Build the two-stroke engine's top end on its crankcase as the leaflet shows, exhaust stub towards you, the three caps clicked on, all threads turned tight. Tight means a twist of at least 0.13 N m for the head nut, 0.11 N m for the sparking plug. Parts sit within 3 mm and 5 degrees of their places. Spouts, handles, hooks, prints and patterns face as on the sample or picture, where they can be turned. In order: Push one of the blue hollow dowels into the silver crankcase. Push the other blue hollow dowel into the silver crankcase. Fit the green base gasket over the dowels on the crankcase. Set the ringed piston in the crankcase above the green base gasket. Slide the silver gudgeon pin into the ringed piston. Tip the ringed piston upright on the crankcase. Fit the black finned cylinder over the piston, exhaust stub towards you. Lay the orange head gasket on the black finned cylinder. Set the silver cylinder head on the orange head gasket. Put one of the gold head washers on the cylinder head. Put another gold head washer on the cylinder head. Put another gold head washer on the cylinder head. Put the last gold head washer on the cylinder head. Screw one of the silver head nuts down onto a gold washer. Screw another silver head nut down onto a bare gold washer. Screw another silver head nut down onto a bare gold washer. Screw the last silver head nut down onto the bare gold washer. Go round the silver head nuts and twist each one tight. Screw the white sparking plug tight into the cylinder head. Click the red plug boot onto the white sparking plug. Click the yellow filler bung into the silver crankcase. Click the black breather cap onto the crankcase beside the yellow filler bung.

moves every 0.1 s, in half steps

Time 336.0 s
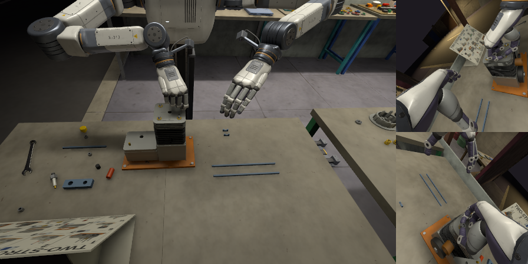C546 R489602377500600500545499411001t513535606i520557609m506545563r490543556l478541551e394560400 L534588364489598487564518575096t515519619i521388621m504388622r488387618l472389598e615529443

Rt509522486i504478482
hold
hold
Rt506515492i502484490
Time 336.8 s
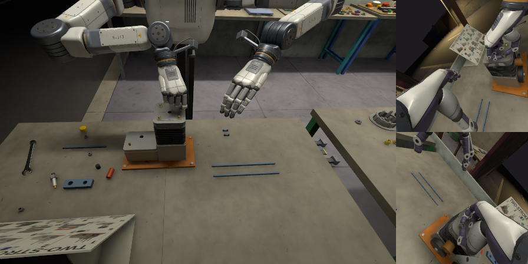C546 R488602376500600499539499408004t513533607i519559609m506545563r490543556l478541551e395560399 L534588364489598487564518575096t515519619i521388621m504388622r488387618l472389598e615529443

Rt503493501i499507499m500499505r500500503l500499503
Rt504498500i499503499m500498507r500499503
Rm500498508r500498507l501498505
Rt502502500m500500506l500500504
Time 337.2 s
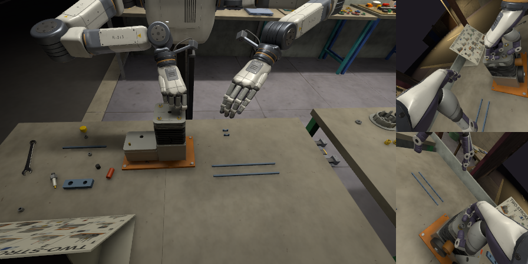C546 R488602376500600499539500408011t516528607i518565608m506543570r490541560l478540555e395560399 L534588364489598487564518575096t515519619i521388621m504388622r488387618l472389598e615529443

Rr500500504l500500503
Rt501501500m500501502r500500502l500500502
Rr500500502
Rm500500501
R500488502500498500500l501500501
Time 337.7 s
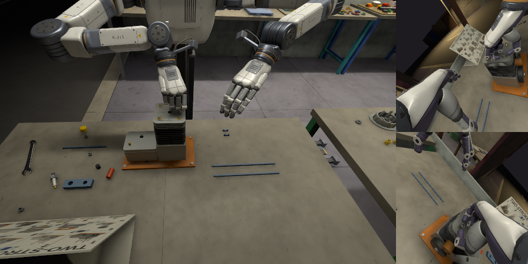C546 R488602376500600500540500408010t517530607i518565608m506544574r490541566l478540558e395560399 L534588364489598487564518575096t515519619i521388621m504388622r488387618l472389598e615529443

R498446502500490498500e491466496
R486420497500482498500e473452501
R455444492500474498500e436462525
R421488487500470500500e403484553
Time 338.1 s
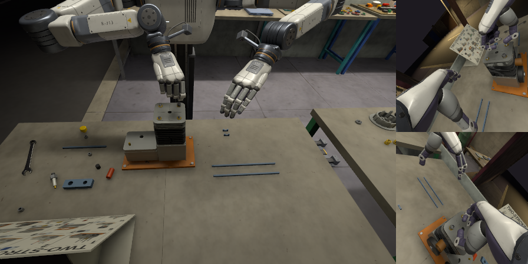C546 R485590376501600500550499414010t517530607i518565608m506544574r490541566l479540559e388553401 L534588364488598487564518575096t515519619i521388621m504388622r488387618l472389598e615529443

R399518483498468498500e390496575
R393528482498468498500e393496586
R391532482500468498500
R395530483500468498500
